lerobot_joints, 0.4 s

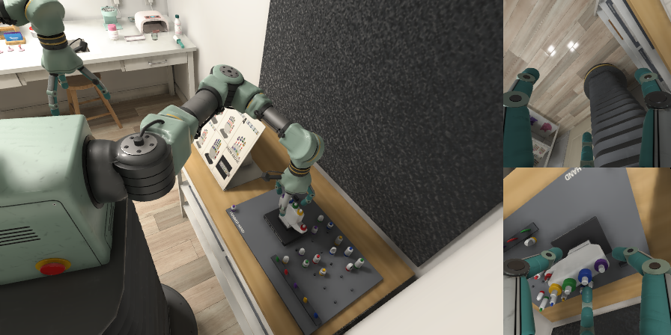R joints 88 30 106 116 72 91 49, 133 -604 130, -1 -2 -100, 72 -69 0, 81, tips 0 -48 146, 43 24 146, -41 24 146. L joints 110 10 -97 88 -104 106 -47, 482 -13 337, 0 0 -100, 0 -100 0, 142, tips 0 82 147, 71 -41 147, -71 -41 147. Torso joints 407. Base. Camera -326 -276 820, 65 -26 -71, -27 -96 11
{"right_j1.pos": 87.7, "right_j2.pos": 30.0, "right_j3.pos": 105.8, "right_j4.pos": 115.6, "right_j5.pos": 71.8, "right_j6.pos": 91.4, "right_j7.pos": 49.5, "right_grip.pos": 57, "right_thumb_x.pos": 0.0, "right_thumb_y.pos": -48.5, "right_thumb_z.pos": 146.1, "right_index_x.pos": 42.6, "right_index_y.pos": 24.4, "right_index_z.pos": 146.4, "right_middle_x.pos": -41.2, "right_middle_y.pos": 23.9, "right_middle_z.pos": 146.4, "left_j1.pos": 110.4, "left_j2.pos": 10.2, "left_j3.pos": -96.9, "left_j4.pos": 88.1, "left_j5.pos": -103.7, "left_j6.pos": 106.3, "left_j7.pos": -47.5, "left_grip.pos": 100, "left_thumb_x.pos": 0.0, "left_thumb_y.pos": 82.0, "left_thumb_z.pos": 146.6, "left_index_x.pos": 71.1, "left_index_y.pos": -41.0, "left_index_z.pos": 146.5, "left_middle_x.pos": -71.1, "left_middle_y.pos": -41.0, "left_middle_z.pos": 146.5, "t1.pos": 407.5, "forward.pos": 0.0, "left.pos": 0.0, "turn_left.pos": 0.0}

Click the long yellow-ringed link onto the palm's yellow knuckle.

{"right_j1.pos": 90.2, "right_j2.pos": 30.0, "right_j3.pos": 102.9, "right_j4.pos": 116.3, "right_j5.pos": 68.9, "right_j6.pos": 92.2, "right_j7.pos": 49.1, "right_grip.pos": 56, "right_thumb_x.pos": 0.0, "right_thumb_y.pos": -48.8, "right_thumb_z.pos": 145.9, "right_index_x.pos": 41.4, "right_index_y.pos": 23.6, "right_index_z.pos": 146.4, "right_middle_x.pos": -41.6, "right_middle_y.pos": 24.0, "right_middle_z.pos": 146.4, "left_j1.pos": 110.4, "left_j2.pos": 10.2, "left_j3.pos": -96.9, "left_j4.pos": 88.0, "left_j5.pos": -103.7, "left_j6.pos": 106.3, "left_j7.pos": -47.5, "left_grip.pos": 100, "left_thumb_x.pos": 0.0, "left_thumb_y.pos": 82.0, "left_thumb_z.pos": 146.6, "left_index_x.pos": 71.1, "left_index_y.pos": -41.0, "left_index_z.pos": 146.5, "left_middle_x.pos": -71.1, "left_middle_y.pos": -41.0, "left_middle_z.pos": 146.5, "t1.pos": 407.5, "forward.pos": 0.0, "left.pos": 0.0, "turn_left.pos": 0.0}
